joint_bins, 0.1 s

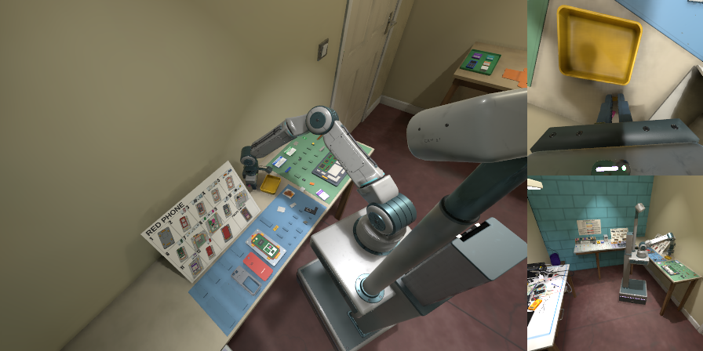R joints -3 62 43 87 -50 52 6, 562 291 12, -1 0 -100, -84 54 1, 10. Torso joints 530. Base. Camera -122 480 985, 58 -21 -79, -43 -90 -8

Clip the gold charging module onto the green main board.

130 122 131 132 131 131 129 20 128 128 128 128
